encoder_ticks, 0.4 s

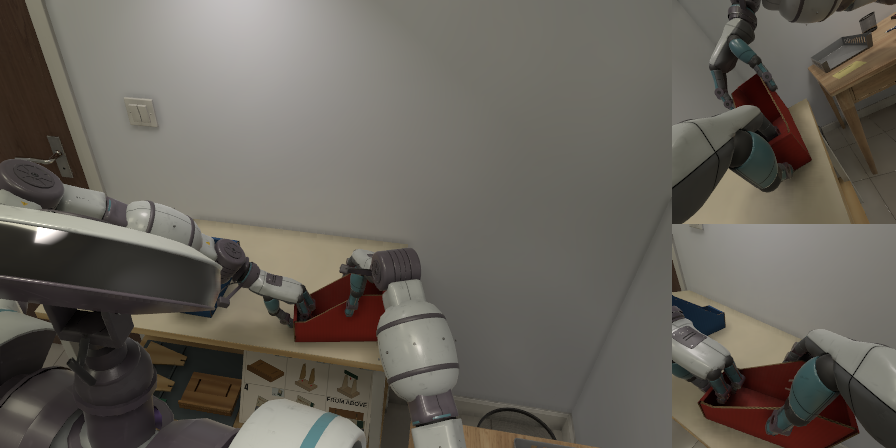R joints 43 19 -27 100 38 -74 21, 728 -19 954, -5 32 -95, 95 32 6, 84, tips 20 4 155, 30 109 155, 6 110 154. L joints 102 42 -129 92 -10 13 86, 678 109 852, 9 -21 -97, -35 91 -23, 4, tips 23 -47 152, 31 -70 154, 6 -71 153. Torso joints 542. Base. Camera -171 -314 1913, 74 27 -62, 34 -94 0
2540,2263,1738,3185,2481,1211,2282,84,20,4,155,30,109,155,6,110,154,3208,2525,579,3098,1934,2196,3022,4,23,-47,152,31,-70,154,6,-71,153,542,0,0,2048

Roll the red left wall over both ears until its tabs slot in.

2537,2263,1737,3178,2483,1212,2279,69,21,21,156,29,94,155,6,103,154,3291,2448,468,3101,1945,2173,3094,0,25,-74,140,30,-54,147,6,-60,147,542,0,0,2048
